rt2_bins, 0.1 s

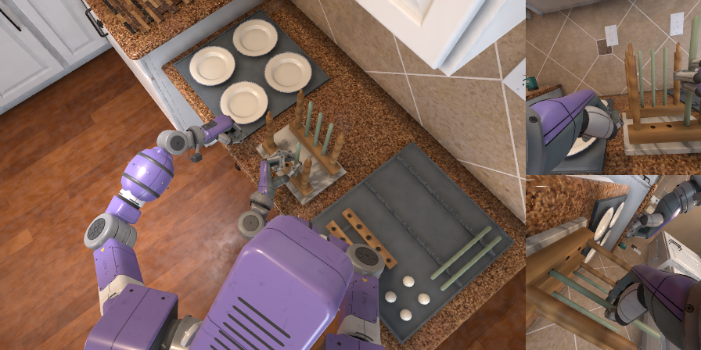R 560 -14 183, 66 -75 -4, 75 66 1, 7, tips 16 35 124, 24 57 126, 6 58 125, -10 43 55. L 627 163 112, 7 -57 -82, -88 36 -32, 0, tips 35 -65 102, 21 -42 63, 5 -40 64, -10 -38 59. Base. Camera 192 -50 1118, 31 12 -94, 22 -98 -5

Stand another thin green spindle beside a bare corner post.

0 128 128 126 128 128 128 255 128 128 128 128 128 128 128 128 128 128 128 128 128 128 128 128 128 128 255 128 128 128 128 128 128 128 128 128 128 128 128 128 128 128
